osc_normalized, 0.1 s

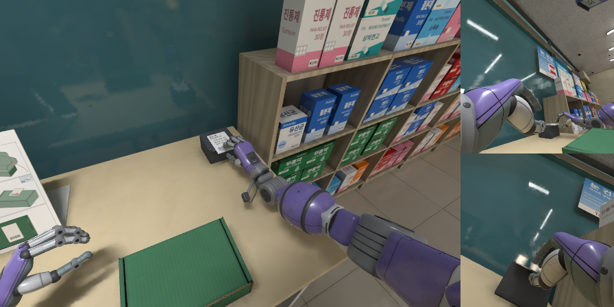R 677 -173 80, 83 32 -46, 46 7 89, 21, tips 15 30 124, 21 66 125, 4 66 125, -12 66 121. L 407 213 141, 34 -88 -35, -53 13 -84, 22, tips 15 -29 125, 21 -65 125, 4 -66 126, -12 -66 121. Base. Head -17 42. Camera 150 -24 560, 71 -21 -67, -29 -96 0

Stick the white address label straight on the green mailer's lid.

[0.003, 0.001, 0.000, 0.000, 0.000, 0.000, 0.70, 0.000, 0.009, -0.002, 0.000, -0.012, 0.000, 0.000, -0.009, 0.000, 0.000, -0.008, 0.000, 0.000, 0.000, 0.000, 0.000, 0.000, 0.000, 0.54, 0.000, 0.000, 0.000, 0.000, 0.000, 0.000, 0.000, 0.000, 0.000, 0.000, 0.000, 0.000, 0.000, 0.000, 0.000, 0.000, 0.000]
